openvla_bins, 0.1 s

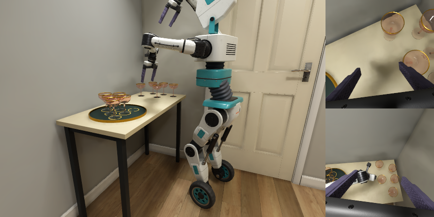R 23 -681 1394, -49 68 54, 60 -19 78, 128. L -133 -246 1520, -24 86 45, 65 -21 73, 112. Base. Camera 1114, 0 -96 -28

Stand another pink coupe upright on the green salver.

128 128 128 128 128 128 255 140 125 144 129 131 128 223 128 128 128
